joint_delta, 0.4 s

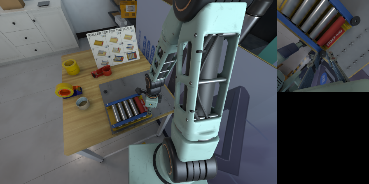R joints -2 25 6 141 -10 14 -60, 327 41 81, 0 0 -100, 98 -22 0, 27. Torso joints 327. Camera -7 131 734, 59 -3 -80, -6 -100 0

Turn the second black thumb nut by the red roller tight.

R520501521499461503444473
